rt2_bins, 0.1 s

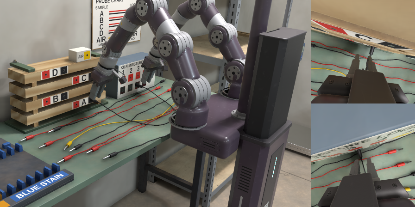R 545 -206 79, 35 -3 -94, -9 -100 0, 24. L 539 149 89, 35 3 -93, 10 -99 0, 24. Base. Camera -514 1204 651, 53 -76 -37, -80 -60 7

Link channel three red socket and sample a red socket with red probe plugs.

0 123 125 129 129 131 113 189 122 141 128 127 131 143 191 128 128 128
